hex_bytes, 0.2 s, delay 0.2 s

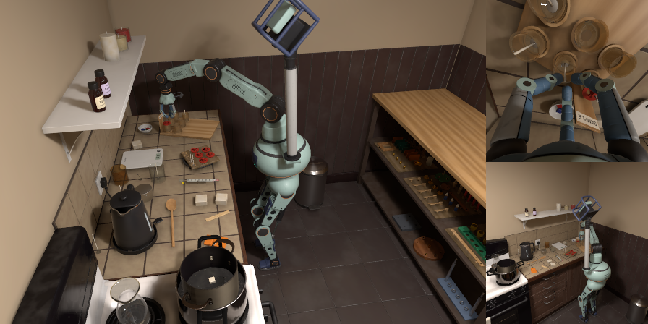R -470 1031 1986, 0 100 0, -11 0 -99, 16, tips 0 -16 146, 14 8 147, -14 8 147. Base. Camera 2034, -1 57 82, 100 2 0

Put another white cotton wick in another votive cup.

8808F16F1800800800DCF800800800800800800800800800800800800
